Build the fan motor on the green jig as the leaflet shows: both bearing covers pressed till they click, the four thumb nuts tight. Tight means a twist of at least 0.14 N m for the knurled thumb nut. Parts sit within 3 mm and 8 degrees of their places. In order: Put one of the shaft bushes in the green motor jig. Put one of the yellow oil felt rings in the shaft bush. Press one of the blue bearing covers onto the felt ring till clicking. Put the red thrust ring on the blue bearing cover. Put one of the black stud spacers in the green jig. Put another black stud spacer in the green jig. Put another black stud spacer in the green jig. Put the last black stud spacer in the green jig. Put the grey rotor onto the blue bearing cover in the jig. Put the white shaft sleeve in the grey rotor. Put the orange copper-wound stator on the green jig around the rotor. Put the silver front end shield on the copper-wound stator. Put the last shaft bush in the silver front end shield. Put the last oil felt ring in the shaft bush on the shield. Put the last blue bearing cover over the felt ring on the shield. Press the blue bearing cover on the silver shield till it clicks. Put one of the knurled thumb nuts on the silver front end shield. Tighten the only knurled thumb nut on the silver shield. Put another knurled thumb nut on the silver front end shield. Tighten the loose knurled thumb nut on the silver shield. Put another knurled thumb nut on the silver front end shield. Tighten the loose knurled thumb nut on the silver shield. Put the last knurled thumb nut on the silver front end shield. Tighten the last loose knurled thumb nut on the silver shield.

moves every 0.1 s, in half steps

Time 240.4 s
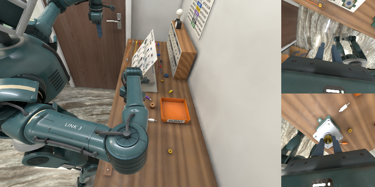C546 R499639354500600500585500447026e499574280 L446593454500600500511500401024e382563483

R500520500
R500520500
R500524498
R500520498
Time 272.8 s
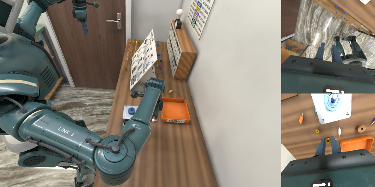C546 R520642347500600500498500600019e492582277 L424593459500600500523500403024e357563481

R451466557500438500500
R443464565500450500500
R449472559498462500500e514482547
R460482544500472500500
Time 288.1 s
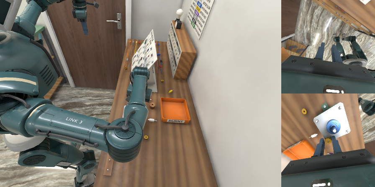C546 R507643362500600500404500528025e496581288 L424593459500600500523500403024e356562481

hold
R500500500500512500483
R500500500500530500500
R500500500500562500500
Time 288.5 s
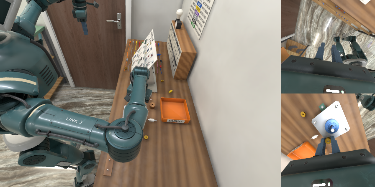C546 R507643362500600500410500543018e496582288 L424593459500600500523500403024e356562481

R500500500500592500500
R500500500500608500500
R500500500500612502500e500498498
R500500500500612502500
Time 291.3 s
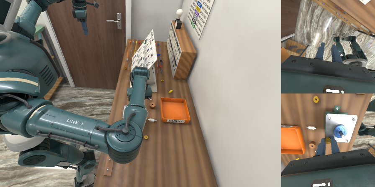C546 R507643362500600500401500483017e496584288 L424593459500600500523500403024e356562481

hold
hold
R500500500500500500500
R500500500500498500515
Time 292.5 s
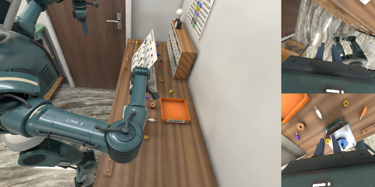C546 R507643362500600500471500404024e496584288 L424593459500600500523500403024e356562481

R500500502500388498500
R500500502500388500500
R500500500500388500500
R500500500500388498500e500494498
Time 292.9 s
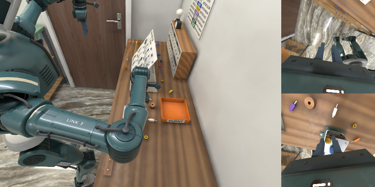C546 R507643362500600500551500414024e496584288 L424593459500600500523500403024e356562481

R500500500500388498500
R498500502500390500500
R498500500500390500500
R500500500500388500500
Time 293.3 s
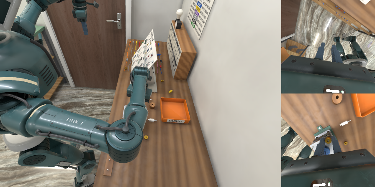C546 R507643362500600500598500478024e496583288 L424593459500600500523500403024e356562481

R500500500500388498500e500496500
R500500500500388498500
R500500500500388500500
R500502500498388500500
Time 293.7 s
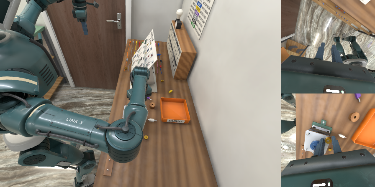C546 R507643362500600500587500548024e496583288 L424593459500600500523500403024e356562481

R500500500500390500500
R500500500500390500500e500494498
R500500498500388498500
R500500500500388498500
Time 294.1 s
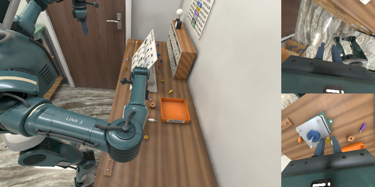C546 R507643362500600500514500599024e496582288 L424593459500600500523500403024e356562481

R500500500500388500500
R500500500498388500500
R500500498498388498500
R500500498500390498500
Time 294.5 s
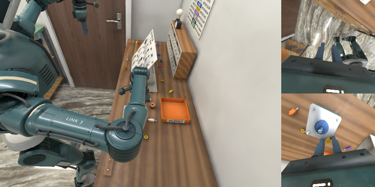C546 R507643362500600500437500577024e496582288 L424593459500600500523500403024e356562481

R500500500500390500500e500492498 Le500500498
R500500500500396500500
R500498500500434500500
R500498500500474500500
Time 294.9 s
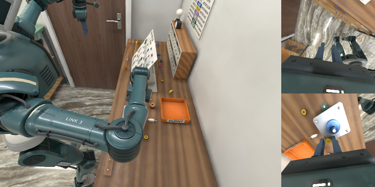C546 R506643362500600500404500528024e496581288 L424593459500600500523500403024e356562481

hold
hold
R500500500500514500483
R500500500500530500500
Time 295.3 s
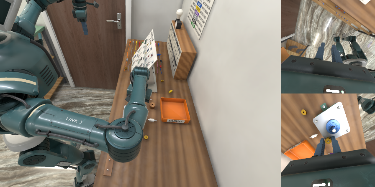C546 R507643362500600500406500534020e496581288 L424593459500600500523500403024e356562481

R500500500500562500500
R500500500500594500500
R500500500500608502500
R500500500500610502500e500500500
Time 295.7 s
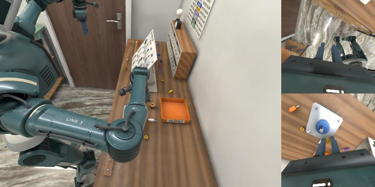C546 R506643362500600500439500579019e496582288 L424593459500600500523500403024e356562481

R500500500500612500500
R500502500500612500500
R500500500500612500500
R500500500500612500500e500498498
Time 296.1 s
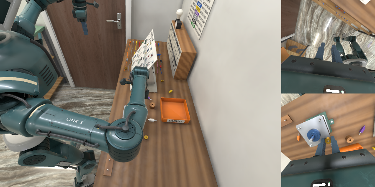C546 R506643362500600500527500596019e496583288 L424593459500600500523500403024e356562481

R500500500502612502500
R500502500502612502500
R500502500500612500500
R500500498500612500500e500496498
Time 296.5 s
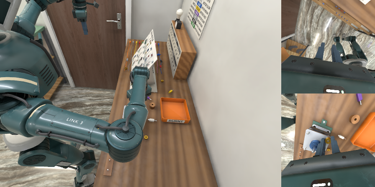C546 R507643362500600500589500545019e496583288 L424593459500600500523500403024e356562481

R500502498500612500500
R500502498500612500500
R500502498500612502500
R500500498500612502500
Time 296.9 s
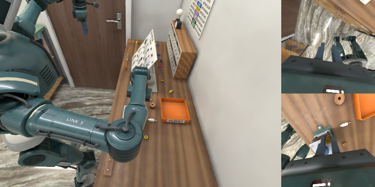C546 R507643362500600500594500465019e496583288 L424593459500600500523500403024e356562481

R500500498500612502500e500496498
R500500498500612500500
R500500498500612500500
R500500498500612502500
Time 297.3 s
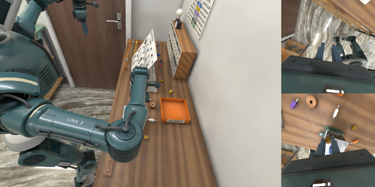C546 R507643362500600500547500412019e496583288 L424593459500600500523500403024e356562481

R500500498500610502500
R500500498500610502500
R498500498500612500500e500496498
R498500498500612500500
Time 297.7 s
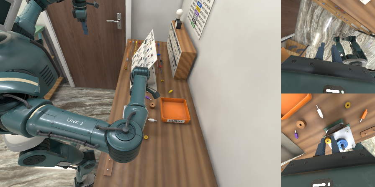C546 R507643362500600500468500405019e496583288 L424593459500600500523500403024e356562481

R498500498502612500500
R498500498502612502500
R498500500500612502500
R498500500500604502500
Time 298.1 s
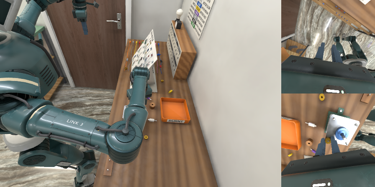C546 R507643362500600500405500468019e496584288 L424593459500600500523500403024e356562481

R498500500500566500500
hold
R500500500500504500500
hold
R500500500500498500515
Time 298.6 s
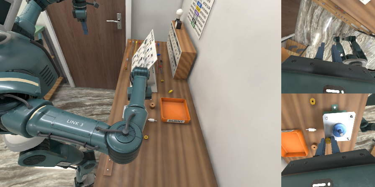C546 R507643362500600500401500488019e496585288 L424593459500600500523500403024e356562481

R500500500500488500506
R500500500500472500500
R500500500500440500500e500494498
R500500500500408500500
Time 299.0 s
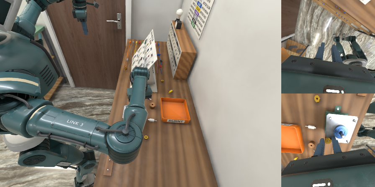C546 R507644362500600500406500465025e496584288 L424593459500600500523500403024e356562481

R500500500500392500500
R500500500500390500500
R502500500500390498500
R502500500500390498500e500494500
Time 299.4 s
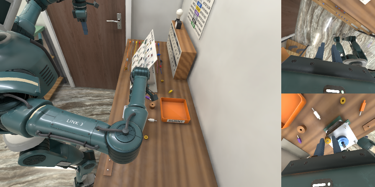C546 R507644362500600500460500408025e496584288 L424593459500600500523500403024e356562481

R500500502500390500500 Le502506502
R500500502500390500500
R500500500500390498500
R500498500500390498500e500494498
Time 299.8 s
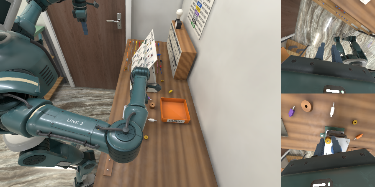C546 R507644362500600500539500408025e496584288 L424593459500600500523500403024e356563481

R500500500500390500500
R500500502500390500500
R498500500500390500500
R498500500500390498500
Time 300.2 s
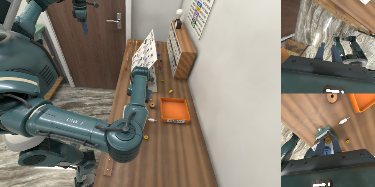C546 R507643362500600500594500465025e496583288 L424593459500600500523500403024e356562481

R500502500500390498500e500494498
R500500500500390500500
R500500500500390500500
R500500500500390500500
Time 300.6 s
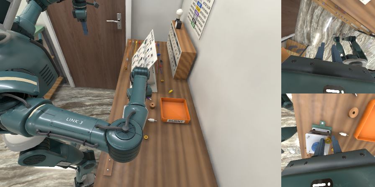C546 R507644362500600500590500544025e496583288 L424593459500600500523500403024e356562481

R500500500500390498500
R500500500500390498500
R500500500498390500500
R500500498498390500500e500492502 Le500502500
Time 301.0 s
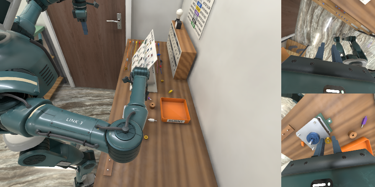C546 R507644362500600500530500595025e496583288 L424593459500600500523500403024e356562481

R500500500500390500500
R500500500500390498500
R500500500500390500500
R500500498500388500500
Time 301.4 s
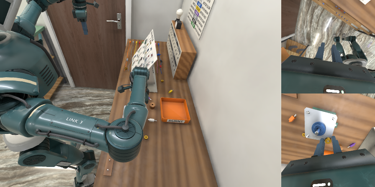C546 R506644362500600500460500592025e496582288 L424593459500600500523500403024e356563481

R500500498500390500500
R500500500500398498500
R500500500500434498500
hold
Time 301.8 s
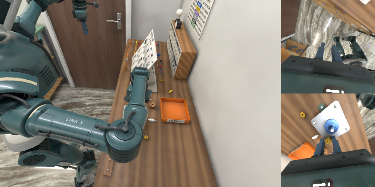C546 R506644362500600500407500537025e496582288 L424593459500600500523500403024e356563481

hold
hold
R500500500500512500483e502490502
R500500500500528500500
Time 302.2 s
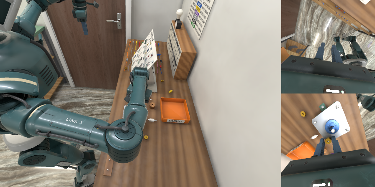C546 R507644362500600500408500538021e496581288 L424593459500600500523500403024e356563481

R500498500500562502500
R500498500500594502500
R500498502500608500500
R500498502500610500500
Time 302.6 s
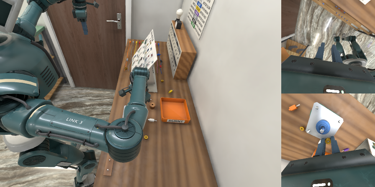C546 R506644362500600500445500584018e496582288 L424593459500600500523500403024e357563481

R500498500500610500500
R502498500500612500500
R502498500500612500500e500496500
R502498500502610500500
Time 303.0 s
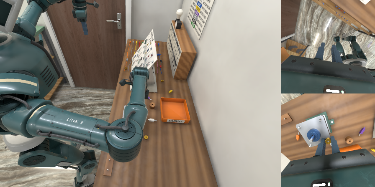C546 R506644362500600500514500599018e496582288 L424593459500600500523500403024e357563481

R502498500502610500500
R502498500500612500500
R502498498500612500500
R502498498500612500500e500496498
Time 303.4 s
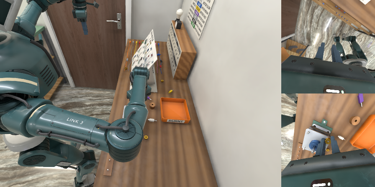C546 R506644362500600500587500549018e496583288 L424593459500600500523500403024e356563481

R502498498500612500500
R500498498500610500500
R500498498500610502500
R500498498500612502500
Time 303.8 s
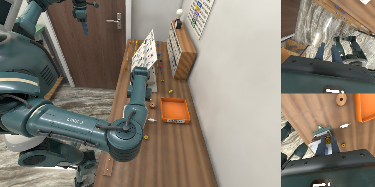C546 R507644362500600500596500471018e496583288 L424593459500600500523500403024e356563481

R500498498500612500500
R500498498500612500500e500494498
R500498498502612502500
R500500498502612500500
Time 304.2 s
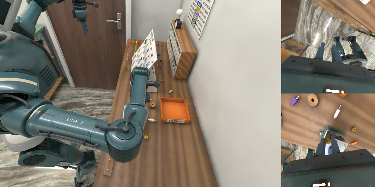C546 R507644362500600500544500410019e496583288 L424593459500600500523500403024e356563481

R500500498500612500500
R500500498500606502500
R500500498500568502500
R500500498500528500500
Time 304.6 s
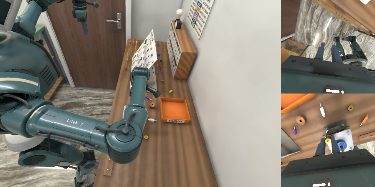C546 R507644362500600501478501403019e496584288 L424593459500600500523500403024e356563481

hold
hold
R500500498498528500500
R500500498500558502500
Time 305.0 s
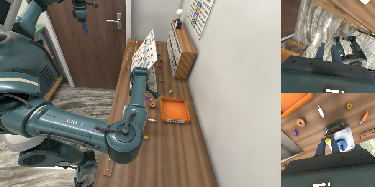C546 R507644362500600500468500405019e496584288 L424593459500600500523500403024e356563481

R500500498500570502500e500498500
R500500498500566500500
R498500498498542500500
R498500500
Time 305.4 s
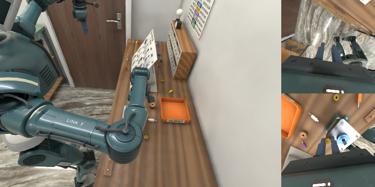C546 R507644362500600500432500427018e496584288 L424593459500600500523500403024e356563481

hold
hold
R500500500500502500515
R500500500500502500508
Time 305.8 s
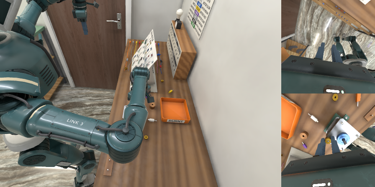C546 R507644362500600500431500428019e496584288 L424593459500600500523500403024e356563481

hold
hold
R500500500
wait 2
R500472500
R500444500500500500508
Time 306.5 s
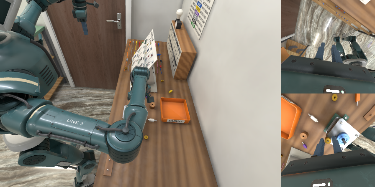C546 R507642362500600500430500428026e496583288 L424593459500600500523500403024e356563481

R500434500500496500500
R502442496500488500500
R507464486500472500500
R509486476500454500500
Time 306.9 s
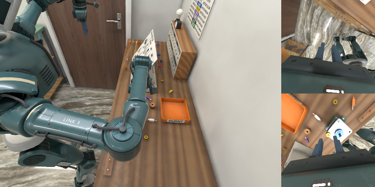C546 R507630361500600500438500422034e496579286 L424593459500600500523500403024e356563481

R511500471500434500500
R512506469500420500500e493500476
R514512467500412500500e491500474
R514514465500410500500e488502469
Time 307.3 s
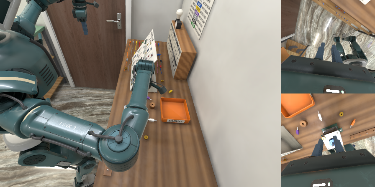C546 R510630355500600500480500402034e494579281 L424593459500600500523500403024e356562481

R514514463500410498500e488504469
R514512463500412498500
R514514465498412500500
R514518467498410500500
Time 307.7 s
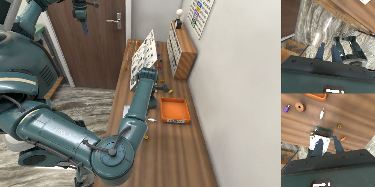C546 R513634346500600500551500414034e491580275 L424593459500600500523500403024e356563481

R512520469500410500500
R512522469500412500500
R512536467500416498500
R514554465500422498500
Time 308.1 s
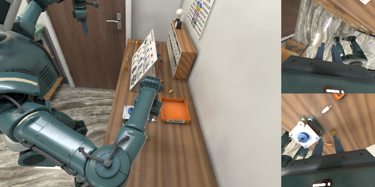C546 R516639340500600500593500463034e489582270 L424593459500600500523500403024e356563481

R512578467500434500500
R511594473500446500500e494524492
R507588480500460500500e498520500
R503564488500472498500
